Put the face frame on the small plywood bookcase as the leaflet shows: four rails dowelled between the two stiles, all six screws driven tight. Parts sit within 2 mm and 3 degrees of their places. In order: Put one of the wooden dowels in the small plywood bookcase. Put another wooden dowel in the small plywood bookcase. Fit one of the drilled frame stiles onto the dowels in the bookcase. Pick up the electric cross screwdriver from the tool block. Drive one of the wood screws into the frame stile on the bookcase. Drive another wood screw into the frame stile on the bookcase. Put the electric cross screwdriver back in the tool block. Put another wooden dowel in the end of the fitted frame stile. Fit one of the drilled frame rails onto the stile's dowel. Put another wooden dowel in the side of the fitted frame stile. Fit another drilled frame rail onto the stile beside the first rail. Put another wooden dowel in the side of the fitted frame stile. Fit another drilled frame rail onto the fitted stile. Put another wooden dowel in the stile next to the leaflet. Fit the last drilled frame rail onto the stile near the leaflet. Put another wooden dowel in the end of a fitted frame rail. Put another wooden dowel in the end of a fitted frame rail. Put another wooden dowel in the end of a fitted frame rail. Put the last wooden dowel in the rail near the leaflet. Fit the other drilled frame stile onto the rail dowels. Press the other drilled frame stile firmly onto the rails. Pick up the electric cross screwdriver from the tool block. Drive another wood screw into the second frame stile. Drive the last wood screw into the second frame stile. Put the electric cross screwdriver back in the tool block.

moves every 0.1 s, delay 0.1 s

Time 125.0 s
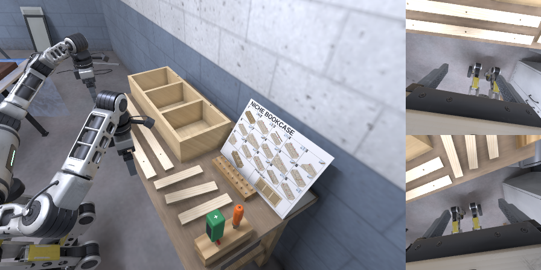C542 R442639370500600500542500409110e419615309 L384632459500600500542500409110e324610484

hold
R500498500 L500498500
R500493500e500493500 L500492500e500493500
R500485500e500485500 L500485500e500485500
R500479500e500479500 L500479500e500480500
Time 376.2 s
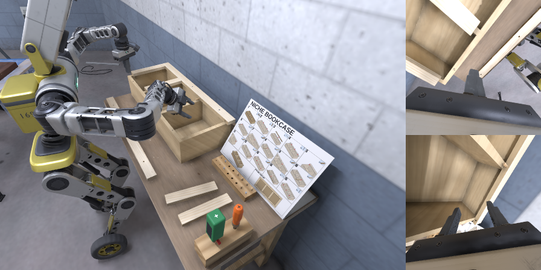C542 R487658465558573535523443579060e454606374 L397645539500600500446500416000e335609570

R501502456512526520500
R502502456511527519500
R502502456510528518500e485500471
R501502456509528517500e484498473
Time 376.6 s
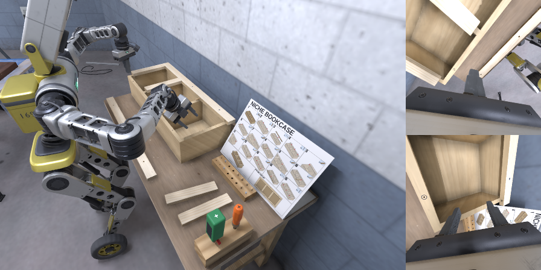C542 R488659445547583529567445550060e448608359 L397645539500600500446500416000e335609570

R501501455508529517500
R501502455507530517500
R501501456506530516500
R501503456504530515500
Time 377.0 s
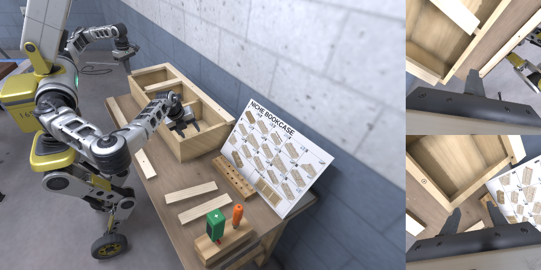C542 R488659426535591522592462507060e441608347 L397645539500600500446500416000e334608570

R501505457503531514500
R501511459503532514500
R501519463502532513500
R501524465500532512500
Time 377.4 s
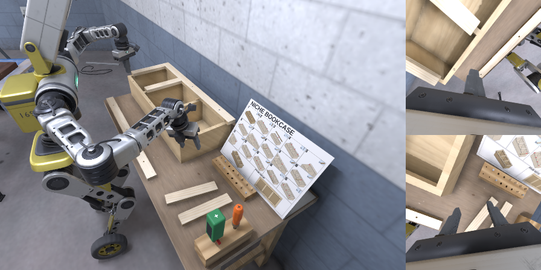C542 R489662407523596514591484461060e435609340 L397645539500600500446500416000e334608570

R500528466499533512500
R500530468499532511500
R500530469498531510500e500503499
R500525472497528508500e502501501
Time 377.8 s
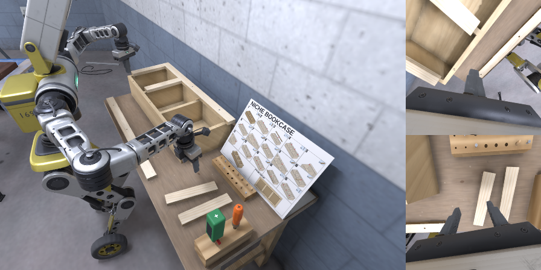C542 R489676390508600505558499418060e433612338 L397645539500600500446500416000e334608570

R500517480497521506500
R500511488498512504500
R500505495499505501500
R500501499
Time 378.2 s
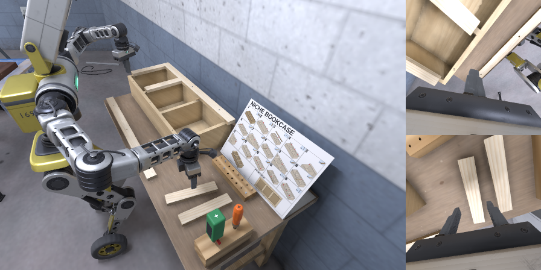C542 R489682383500600500534500406060e433613339 L397645539500600500446500416000e335608570

R500500500500500500500
R500500500
hold
R500502501
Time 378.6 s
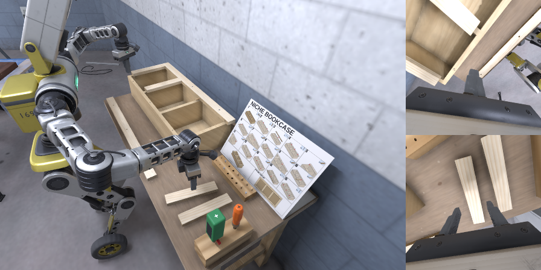C542 R489683382500600500533500406060e433613339 L397645539500600500446500416000e335608570

R500508501
R501516501
R501526501
R500531501
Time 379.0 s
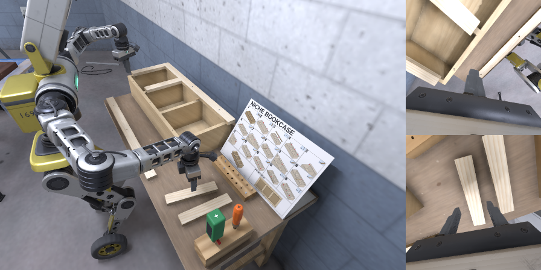C542 R489686383500600500533500406060e434614339 L397645539500600500446500416000e335608570

R500530500
R500524500
R500519500
R500515500
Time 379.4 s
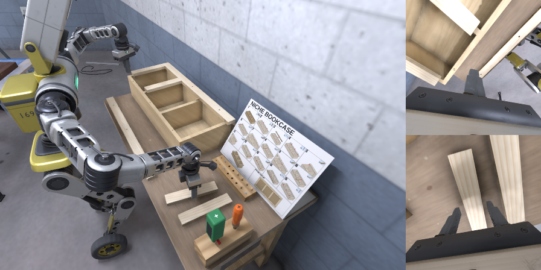C542 R489700383500600500533500406060e436618342 L397645539500600500446500416000e335608570

R500511500
R500507500
R500503500
hold
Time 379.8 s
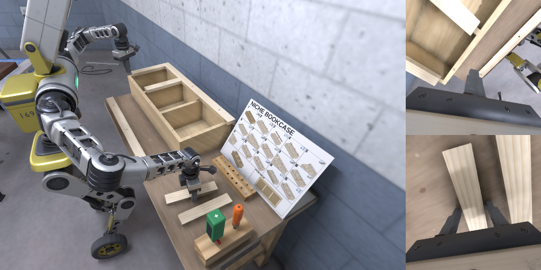C542 R489704383500600500533500406060e437619343 L397645539500600500446500416000e335608570

hold
R500500499500500500460
R500500500500500500460
R500500500500500500460
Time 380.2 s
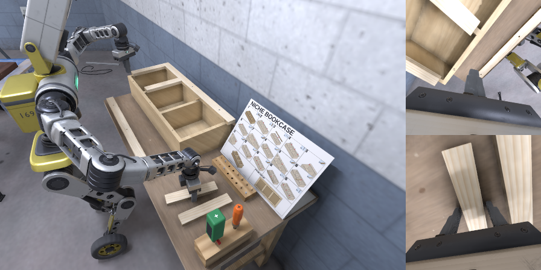C542 R489704383500600500533500406044e437619343 L397645539500600500446500416000e335608570

R500500500500500500490
R500500500500500500490
R500500500500500500490
hold
R500498500 L505502496500502500500
R500494500 L511504491500504500500
R501485501 L520508483500507500500
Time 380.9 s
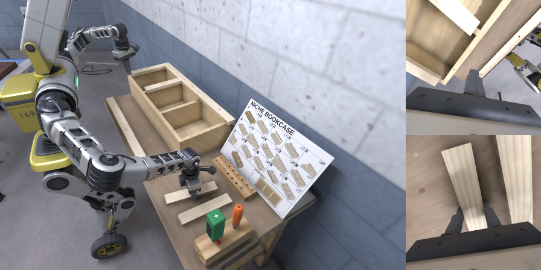C542 R489704383500600500533500406044e437619343 L398645539500600500445500416000e336608570

R500475503500499500500 L529511475500510500500
R498465510 L535514471500512500500
R497458517500498500500e502485500 L537514470500512500500
R496453525500497500500 L538514469500512500500
